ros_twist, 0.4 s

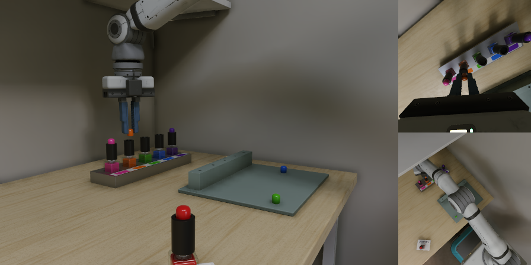R 785 -26 118, -1 0 -100, -47 -88 1, 13. Camera 239 583 225, 50 -85 -14, -86 -51 1

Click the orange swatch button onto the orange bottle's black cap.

twist: {linear: {x: 0.005, y: 0.002, z: -0.011}, angular: {x: 0.00, y: 0.00, z: 0.00}}
gripper: {position: 0.000}
